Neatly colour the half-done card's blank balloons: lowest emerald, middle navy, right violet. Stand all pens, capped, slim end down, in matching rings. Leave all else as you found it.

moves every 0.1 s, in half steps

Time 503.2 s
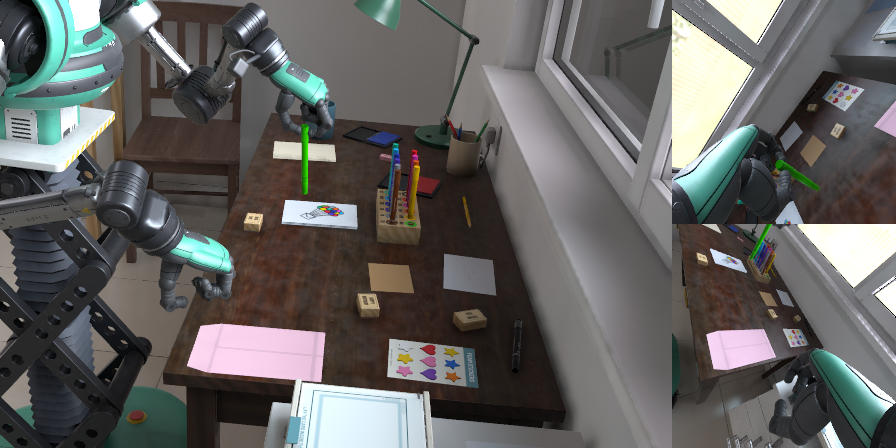C527 R464647471500600500580500560014t518526607i517567608m507544574r490540566l479539560e368617469 L499620579507598519403502523001t518466606i519443608m507457565r490459558l478460553e441624635

L578446567488504501500e534460552
L582458570488504501500
L584468570488504501500m500499498r500499499l500499499
L587476570488504501500
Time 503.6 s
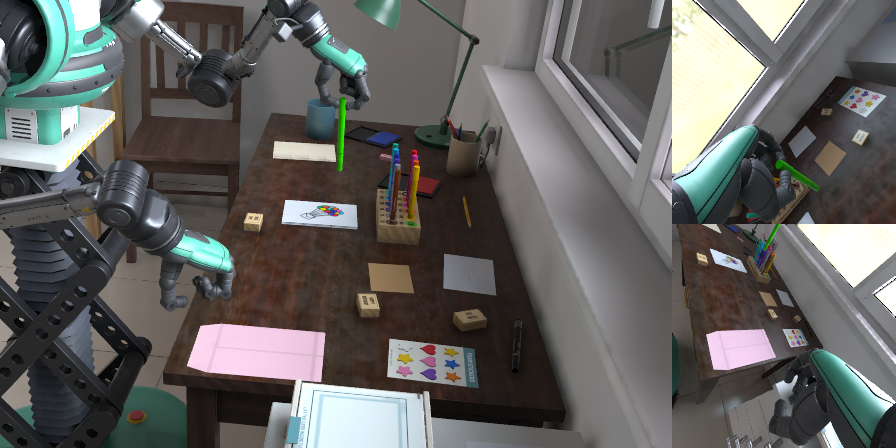C527 R464647471500600500580500560014t518526607i517567608m507544574r490540566l479539560e368617469 L515612593506599510404503526002t518466606i519443608m507455563r490458557l478459551e446617644

L588484572488504501500
L590492574488504501500
L589500576488502501500
L588508575488504501500
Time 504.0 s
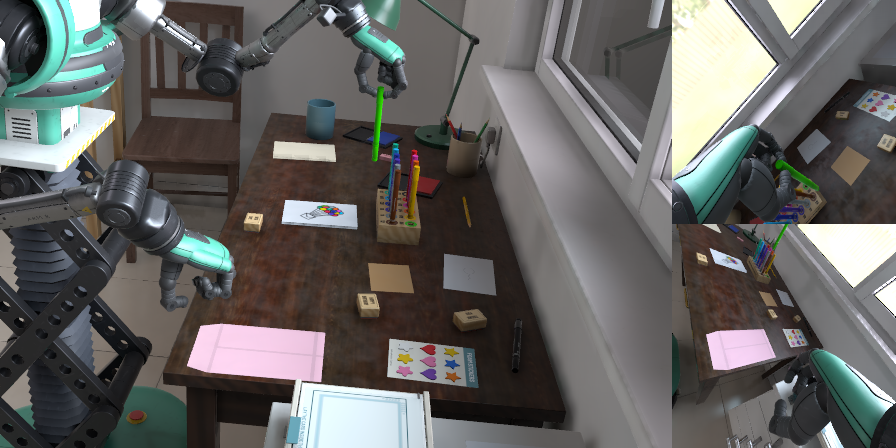C527 R465647471500600500580500560014t518526607i517567608m507544574r490540566l479539560e368617469 L533611608505600501404504528002t518466606i519443608m507455562r490458556l478458551e449612649

L587516573488504501500
L586522572490504500500
L579528566491504501500
L571530558491504501500
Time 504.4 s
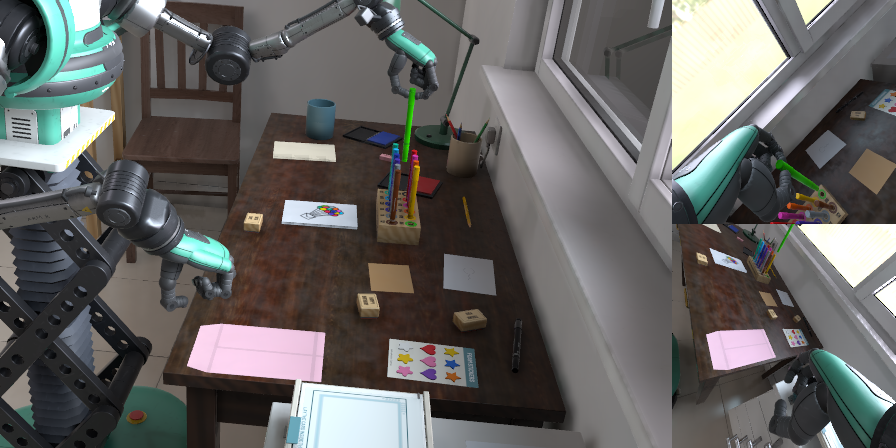C527 R465647471500600500580500560014t518526607i517567608m507544574r490540566l479539560e368617469 L549615622503600493405505531002t518466606i519443608m507455562r490458556l478458551e452606651

L554528545493502500500
L538522532494502499500
L519512516
L506504505
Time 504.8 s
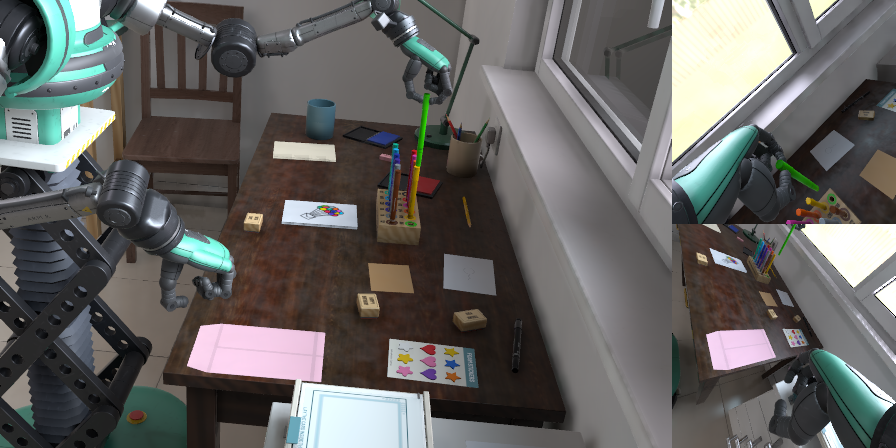C527 R465647472500600500580500560014t518526607i517567608m507544574r490540566l479539560e368617469 L556619628503599489405507532002t518466606i519443608m507455562r490458556l478458551e455602651

hold
hold
hold
L500524500
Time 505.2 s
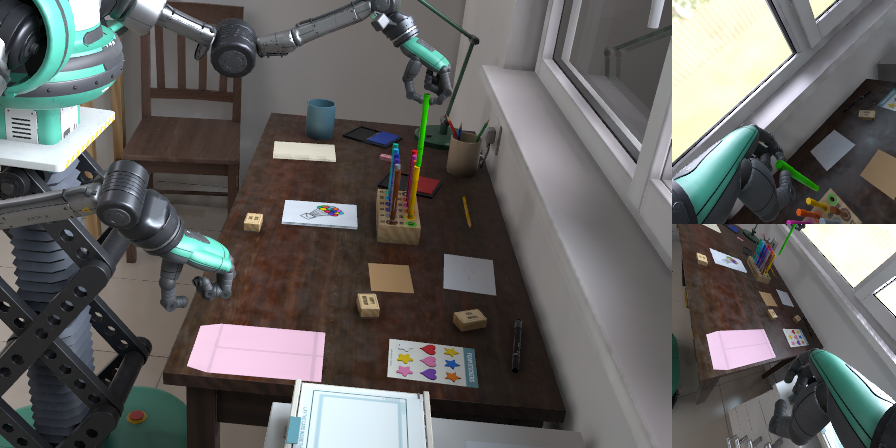C527 R465647471500600500580500560014t518526607i517567608m507544574r490540566l479539560e368617469 L556619628504599490405507532002t518466606i519443608m507455562r490458556l478458551e455602651

L501548502
L501570502
L501576502
L498582501
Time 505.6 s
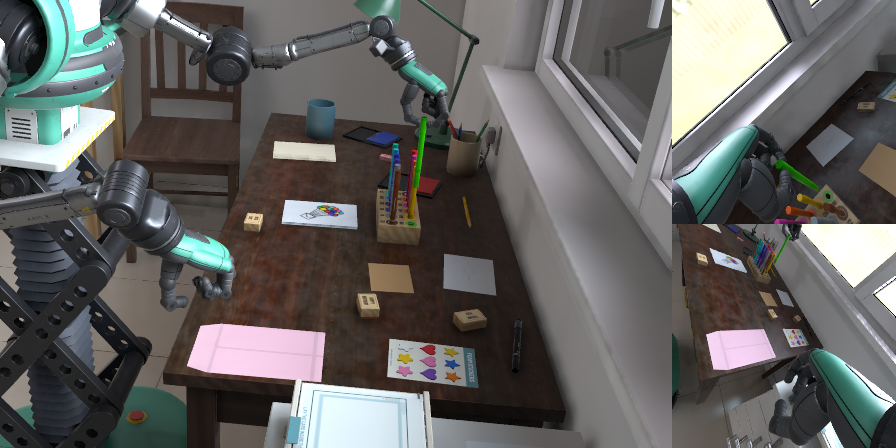C527 R465647471500600500580500560014t518526607i517567608m507544574r490540566l479539560e368617469 L556631628504599490405507532002t518466606i519443608m507455562r490458556l478458551e453606650

L498580501
L500572500
L500560500
L500546500
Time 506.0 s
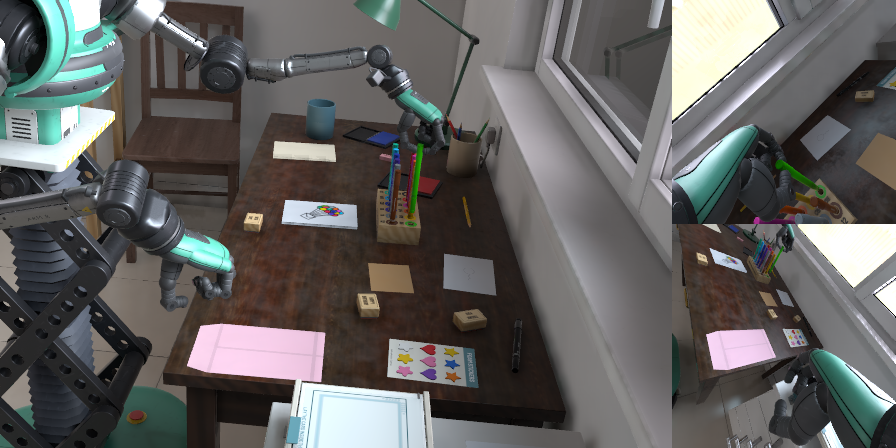C527 R465647471500600500580500560014t518526607i517567608m507544574r490540566l479539560e368617469 L556648628503599490405506531002t518466606i519443608m507455562r490458556l478458551e450610649

L500532500
L500516500
hold
L500500500
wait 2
